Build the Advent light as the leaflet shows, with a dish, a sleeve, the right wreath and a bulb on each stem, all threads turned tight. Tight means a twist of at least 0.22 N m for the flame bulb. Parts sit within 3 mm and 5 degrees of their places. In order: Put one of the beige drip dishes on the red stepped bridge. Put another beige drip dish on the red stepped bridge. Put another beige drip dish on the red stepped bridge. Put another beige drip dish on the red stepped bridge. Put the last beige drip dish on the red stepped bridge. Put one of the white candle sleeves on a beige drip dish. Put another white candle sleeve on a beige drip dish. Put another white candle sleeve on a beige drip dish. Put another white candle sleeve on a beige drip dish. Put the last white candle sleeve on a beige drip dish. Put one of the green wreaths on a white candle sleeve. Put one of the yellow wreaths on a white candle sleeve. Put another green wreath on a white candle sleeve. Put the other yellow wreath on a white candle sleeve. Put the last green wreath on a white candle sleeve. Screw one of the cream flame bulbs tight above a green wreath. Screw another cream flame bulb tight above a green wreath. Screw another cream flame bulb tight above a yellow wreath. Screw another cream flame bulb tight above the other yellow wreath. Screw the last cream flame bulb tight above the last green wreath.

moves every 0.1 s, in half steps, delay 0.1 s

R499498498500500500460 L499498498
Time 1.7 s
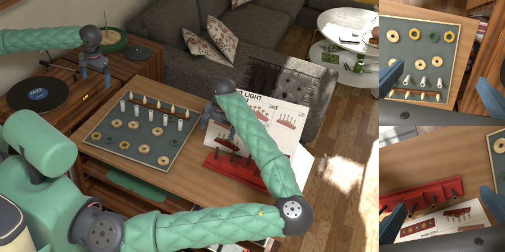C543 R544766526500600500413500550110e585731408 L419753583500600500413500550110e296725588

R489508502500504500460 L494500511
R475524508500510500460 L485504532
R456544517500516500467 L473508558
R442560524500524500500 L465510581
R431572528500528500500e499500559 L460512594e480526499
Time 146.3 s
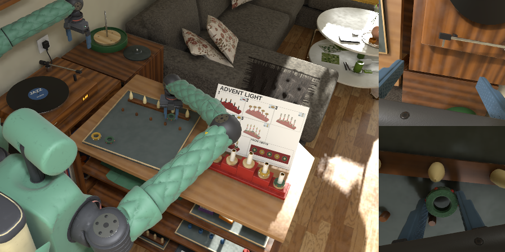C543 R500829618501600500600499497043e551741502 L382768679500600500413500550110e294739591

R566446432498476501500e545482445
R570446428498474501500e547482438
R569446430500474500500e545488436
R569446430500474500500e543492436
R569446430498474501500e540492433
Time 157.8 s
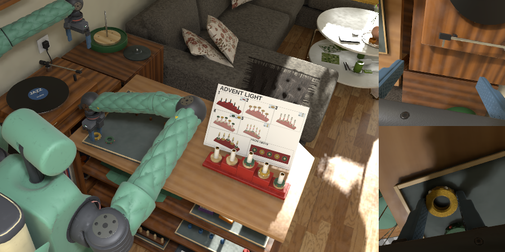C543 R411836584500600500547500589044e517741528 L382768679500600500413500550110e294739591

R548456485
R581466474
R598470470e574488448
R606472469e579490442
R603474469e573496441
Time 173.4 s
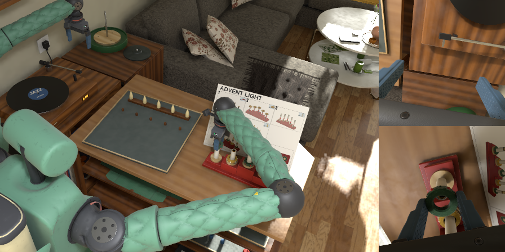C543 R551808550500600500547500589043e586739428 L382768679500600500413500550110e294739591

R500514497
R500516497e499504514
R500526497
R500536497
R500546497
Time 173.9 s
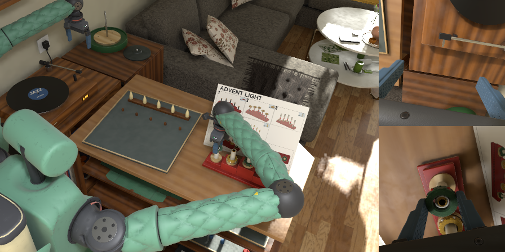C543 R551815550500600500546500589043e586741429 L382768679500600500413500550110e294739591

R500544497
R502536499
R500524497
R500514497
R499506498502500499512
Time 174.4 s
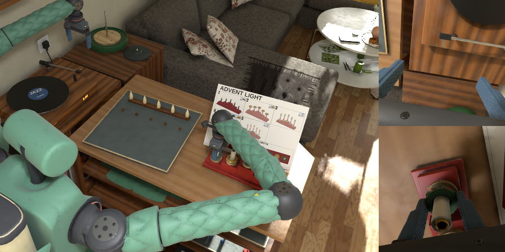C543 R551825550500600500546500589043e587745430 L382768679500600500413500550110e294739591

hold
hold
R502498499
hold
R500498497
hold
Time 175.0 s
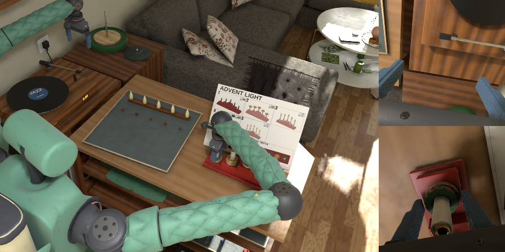C543 R551826550501600500546500589055e587745430 L382768679500600500413500550110e294739591

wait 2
R497478500500496500500e496490517
R489460509500492500479e494482521
R465462533500488500500e488484553
R441478557500486500500e481492585
R429488570500484500500e475492602
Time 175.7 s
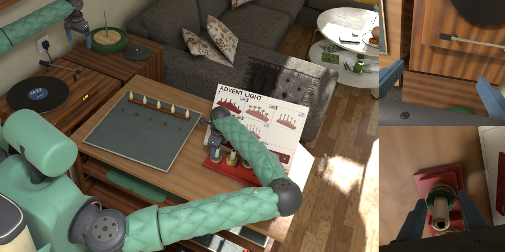C543 R546820555500600500540500592034e585741439 L382768679500600500413500550110e294739591

R428492573500482500500e469490607
R433490575500482500500
R438488581501482502500
R449490587501482502500
R458490592501482502500
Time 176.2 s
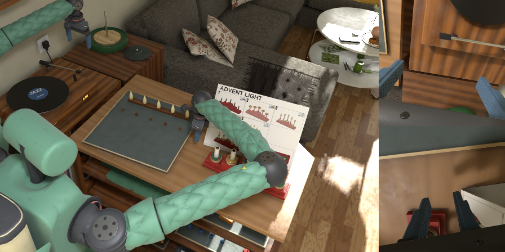C543 R528818577500600500524500597034e576739465 L382768679500600500413500550110e294739591

R472490596500482500500e449508603
R483490600502482499500e445506598
R490490601503482500500
R496492599503482500500
R496496596502482499500
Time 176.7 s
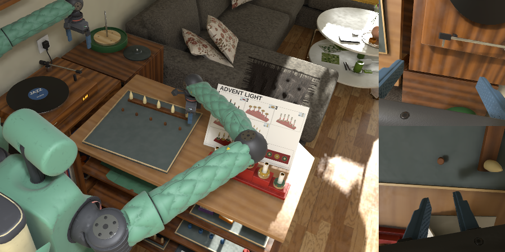C543 R522816605500600500507500600034e562741488 L382768679500600500413500550110e294739591

R493500586502486499500
R492508560503490500500
R493510538503492500500
R498504515
hold
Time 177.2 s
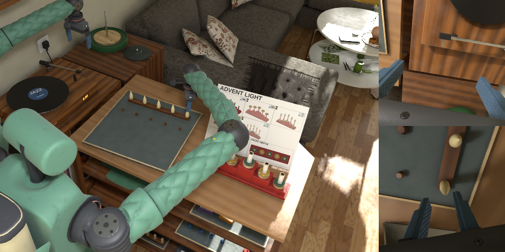C543 R520818623500600500497500600034e554745500 L382768680500600500413500550110e294739591

hold
hold
R500518497
R500538497
R500546497e487534522
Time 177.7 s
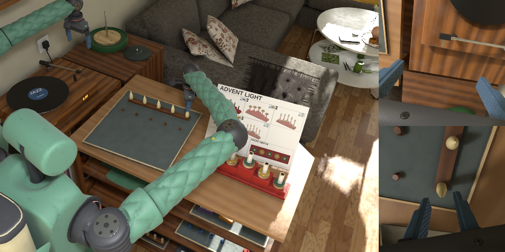C543 R519821623500600500496500600034e553747501 L381768679500600500413500550110e294739591

R500546497e487530519
R500536497
R502526496
R500510497
hold
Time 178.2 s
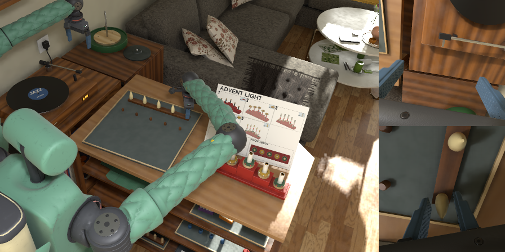C543 R519832623500600500496500600034e553751502 L382768679500600500413500550110e294739591

hold
R500496497500500500475
hold
hold
hold
hold
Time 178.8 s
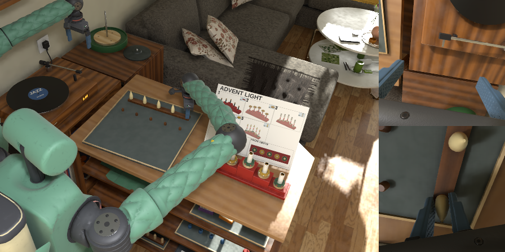C543 R519832623500600500496500600018e553751502 L382768679500600500413500550110e294739591

hold
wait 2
R500474497500496500500
R502450493500494500500
R506428479500490500500
R509422458500488500500
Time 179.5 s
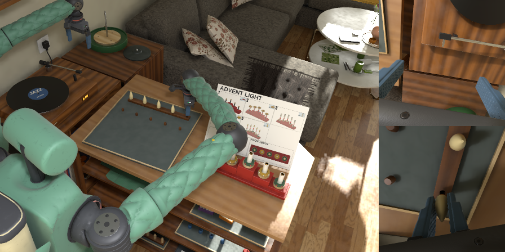C543 R519825622500600500493500600018e553748501 L382768679500600500413500550110e294739591

R512424434500486500500
R514438416498486501500
R519442409498486501500e540476439
R519444406498486501500e537474436
R522446409498488501500
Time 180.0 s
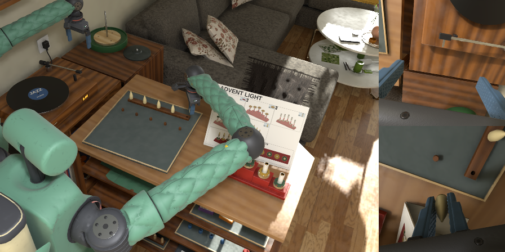C543 R524806600500600501479499598018e567736481 L382768679500600500413500550110e294739591

R529448408498486501500
R539458410498486501500
R553468411499486498500
R567478418499486498500e532504430
R577486424498486501500e529508430
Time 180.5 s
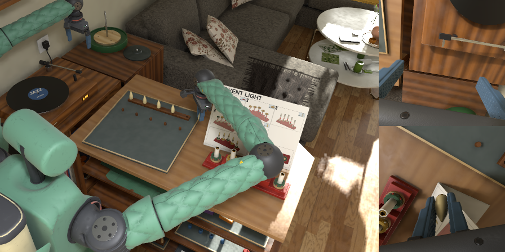C543 R534796579500600501467499594018e576734461 L382768679500600500413500550110e294739591

R581496432498488501500e526516435
R587502435500488500500e524522436
R588502437500486500500e521522439
R588502437500486500500e518522439
R587502435499486498500e515520442
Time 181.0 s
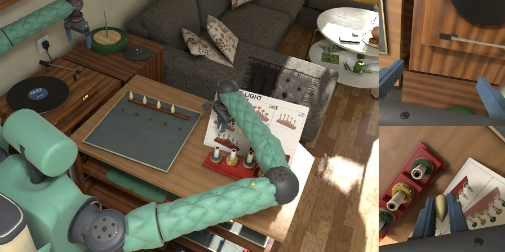C543 R559796559499600501454499589018e585738434 L382768679500600500413500550110e294739591

R585502436499486498500e514522446
R586502438500486500500e512524444
R586502438500486500500e509522450
R588502437500486500500e506518449
R588502437500486500500e505516454
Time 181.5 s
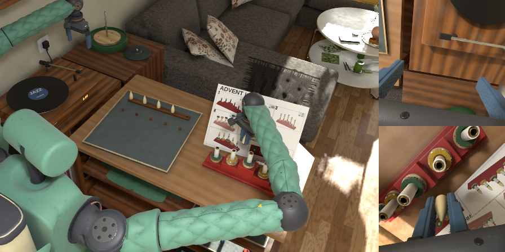C543 R583797543499600500442499582018e588743415 L382768679500600500413500550110e294739591

R586502438499488498500
R588502437499488498500
R586502438500486500500
R584502438500486500500e501516467
R576506441499488498500e499510472
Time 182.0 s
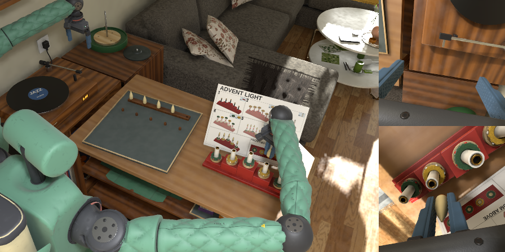C543 R605798528499600500433499575018e589747403 L382768679500600500413500550110e294739591

R569508445500488497500e499510474
R551512455502490499500
R532510470500494500500
R512504487
hold
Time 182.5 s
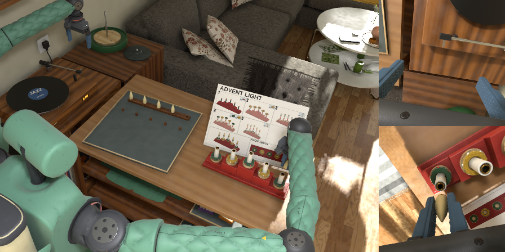C543 R619802516499600500427500568018e588751393 L382768679500600500413500550110e294739591

hold
hold
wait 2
R497496500
R496496501
hold
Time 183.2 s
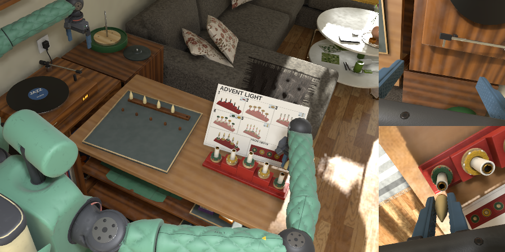C543 R619802516500600500427500569018e588751393 L382768679500600500413500550110e294739591

hold
hold
R493502492
R489508491
R491512492
R495514494
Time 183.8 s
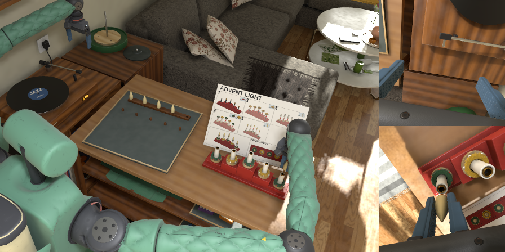C543 R618803515500600500427500569018e588751391 L382768679500600500413500550110e294739591

R498514494
R497512497
R497508500
R497504500
R499502498
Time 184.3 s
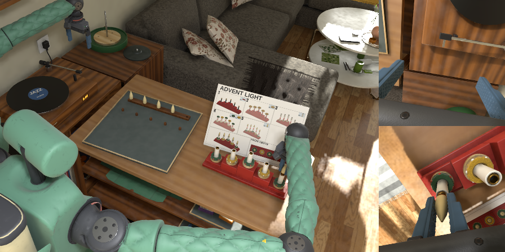C543 R617808515500600500427500569018e588753391 L382768679500600500413500550110e294739591

R499502498500508500500
R499498498500546500500
R497496500500586500500e502494517
R497496500500606500500
R497496500500606500500
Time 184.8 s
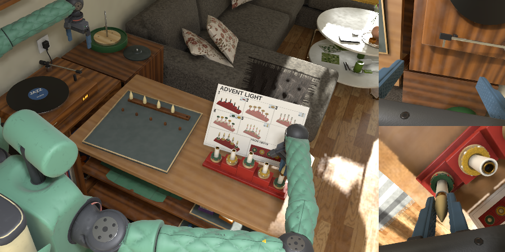C543 R617808515500600500454500589018e588753391 L382768679500600500413500550110e294739591

R497496500500608500500e502494517
R497496500500608500500
R497496500500608500500
R498496501500610500500e502496517
R500496500500610500500
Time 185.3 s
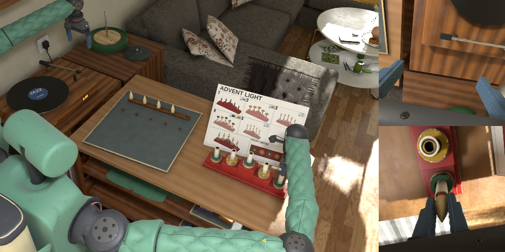C543 R617808515500600500560500580018e588752391 L382768679500600500413500550110e294739591

R500496500500608500500
R500496500500608500500e502494517
R500496500500608500500
R500496500500608500500
R499496498500608500500e502494517
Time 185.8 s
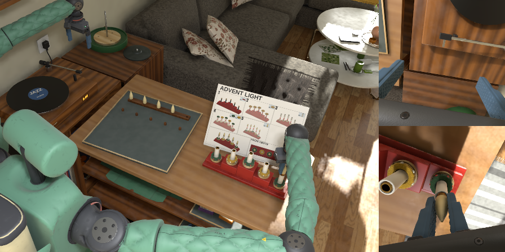C543 R618808515500600500599500489018e588751391 L382768679500600500413500550110e294739591

R499496498500608500500
R500496500500610500500
R500496500500608500500e502494517
R499496498500608500500
R499496498500608500500
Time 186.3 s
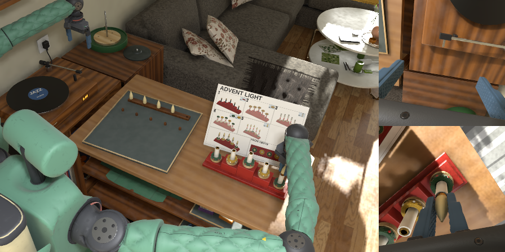C543 R618809515500600500542500409018e588750391 L382768679500600500413500550110e294739591

R499496498500610500500e502494517
R499496498500608500500
R499496498500610500500
R499496498500610500500e502496517
R499496498500610500500
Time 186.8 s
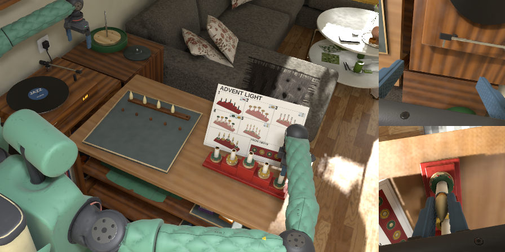C543 R618809515500600500453500412018e588750391 L382768679500600500413500550110e294739591

R499496498500608500500
R499496498500600500500e502494517
R499496498500562500500
R499496498500522500500
hold
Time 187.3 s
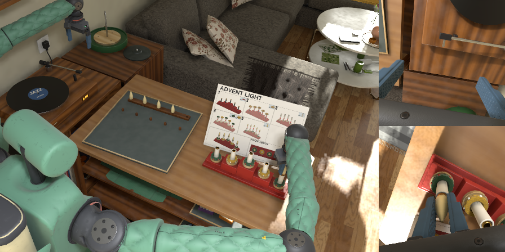C543 R618809515500600500402500480018e588749391 L382768679500600500413500550110e294739591

hold
R499496498500500500510
R499496498500500500508
hold
hold
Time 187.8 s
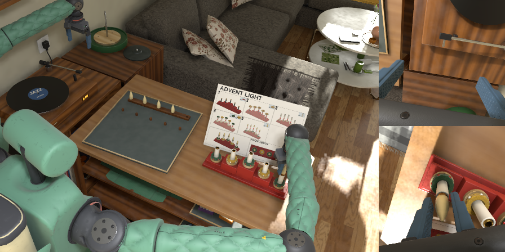C543 R618809515500600500402500483026e588749391 L382768679500600500413500550110e294739591

R499498498500492500500
R499496498500454500500
R497496500500416500500e502496517
R497496500500398500500
R499496498502396499500
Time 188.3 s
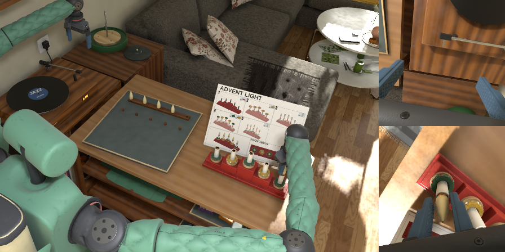C543 R618809515500600500418499443026e588749391 L382768679500600500413500550110e294739591

R497498497500396500500
R499496498500396500500e502498517
R499496498500394500500
R499496498500396500500
R497496500500396500500e502500514
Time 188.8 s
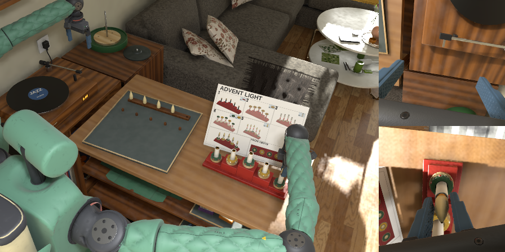C543 R618809515500600499504499400026e588751391 L382768679500600500413500550110e294739591

R497496500500394500500
R499496498500394500500
R499498498500396500500e502500514
R499496498501394502500
R497494500501394502500
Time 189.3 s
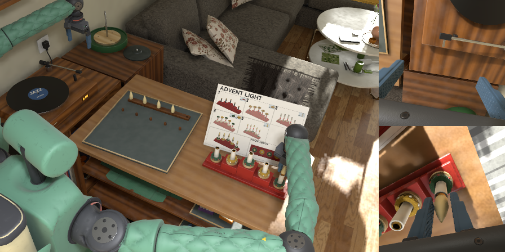C543 R618809515500600499580499441026e588751391 L382768679500600500413500550110e294739591

R499498498502396499500e502500514
R499498498502394499500
R499496498500394500500
R497496500500392500500e503500519
R497496500500396500500
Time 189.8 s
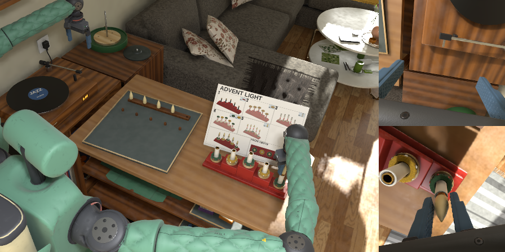C543 R618809515500600500589500546026e588752391 L382768679500600500413500550110e294739591

R499496498500396500500
R499498498500394500500e502502514
R499496498500394500500
R497494500500396500500
R497496497500396500500e503500519
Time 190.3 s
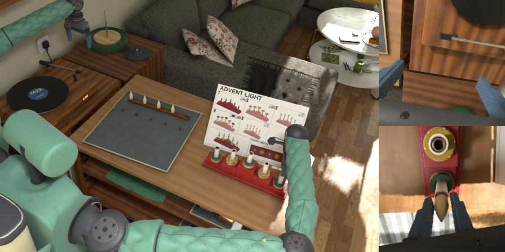C543 R618809515500600500519500598026e588752391 L382768679500600500413500550110e294739591

R499496498500396500500
R497496500500394500500
R497498500500396500500e502496517
R499498498500404500500
R499494498500438500500
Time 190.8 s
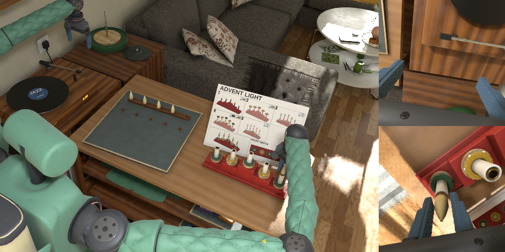C543 R618809515500600500422500562026e588752391 L382768679500600500413500550110e294739591

hold
hold
R499498498500500500483
hold
hold
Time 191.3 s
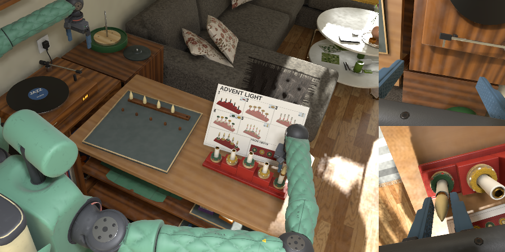C543 R618809515499600500412499547019e588753391 L382768679500600500413500550110e294739591

hold
R499496498500508500500
R499496498500546500500
R499496498500584500500
R499496498500600500500e501492513
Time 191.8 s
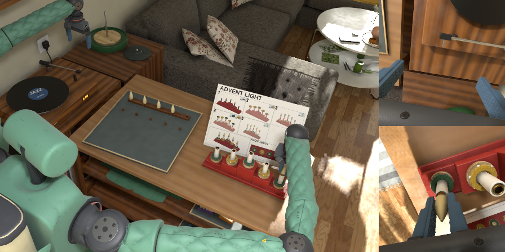C543 R618809515500600500420500560018e588753391 L382768679500600500413500550110e294739591

R499496498500604500500
R499496498499604498500
R497496500500606500500
R497496500500606500500e502494517
R499496498500604500500
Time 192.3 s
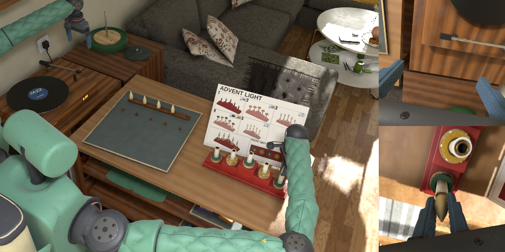C543 R618809515500600500505500600018e588753391 L382768679500600500413500550110e294739591

R499496498500606500500
R497496500500608500500e502494517
R497496500500604500500
R497496500500604500500
R497496500500604500500
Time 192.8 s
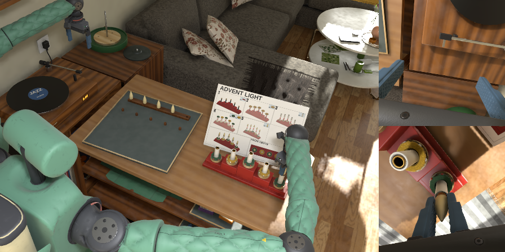C543 R618809515500600500587500549018e588751391 L382768679500600500413500550110e294739591

R497496500500606500500e502492517
R497496500500606500500
R499496498500604500500
R499496498500604500500
R499496498500604500500e501490520
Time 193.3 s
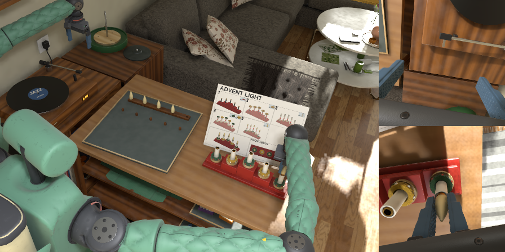C543 R618809515500600500588500453018e588751391 L382768679500600500413500550110e294739591

R500496500500604500500
R500496500500604500500
R499496498500606500500
R499496498500606500500e502494517
R499496498500606500500
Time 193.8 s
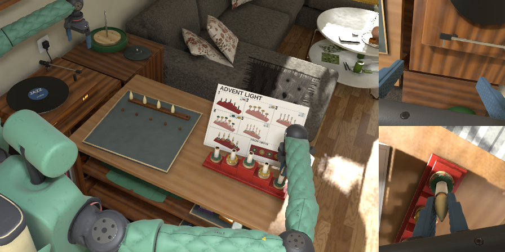C543 R617809515500600500498500400018e588750391 L382768679500600500413500550110e294739591

R499496498500604500500
R499496498500606500500e502494517
R499496498500604500500
R499496498500604500500
R499496498500598500500e502496517
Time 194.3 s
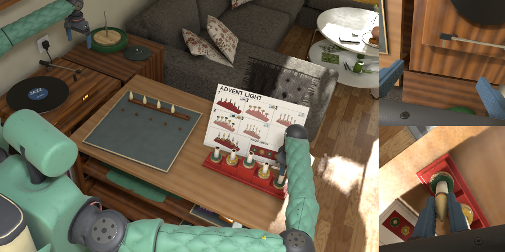C543 R617809515500600500421500439018e588749391 L382768679500600500413500550110e294739591

R499496498500562500500
hold
hold
hold
R499496498500500500510
R499496498500500500508
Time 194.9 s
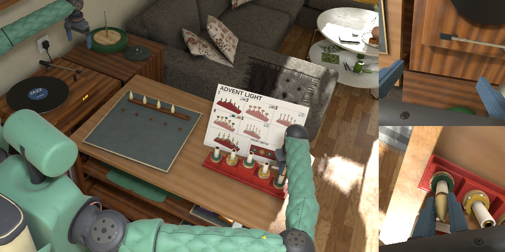C543 R618809515500600500402500481018e588749391 L382768679500600500413500550110e294739591

hold
hold
R499496498500476500500
R499496498500434500500
R499496498500406500500e501496513
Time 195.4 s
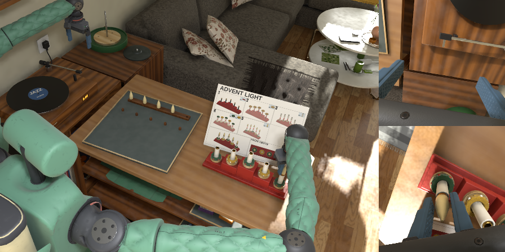C543 R618809515500600500403500474026e588749391 L382768679500600500413500550110e294739591

R497496500502398499500
R497494500502394499500
R497498497500394500500
R499496498500392500500e502496517
R499498498500394500500
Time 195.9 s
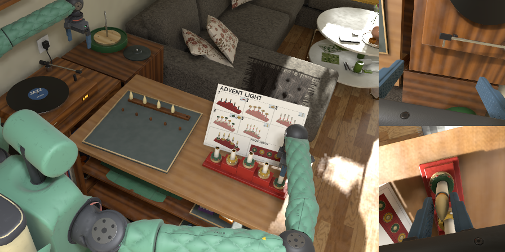C543 R618809515500600500474500403026e588750391 L382768679500600500413500550110e294739591

R497496500500394500500
R499496498500394500500
R499496498500396500500e502500514
R499498498500396500500
R497496500502394499500
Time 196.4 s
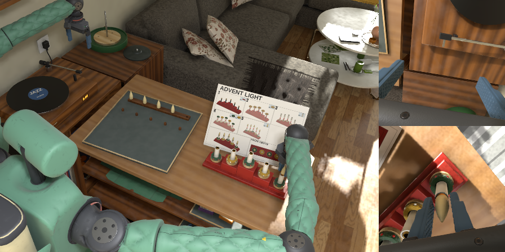C543 R618809515500600500567500426026e588751391 L382768679500600500413500550110e294739591

R499496498500394500500e502500514
R499496498500396500500
R497496500500394500500
R497498497500394500500e502500514
R499496498500394500500
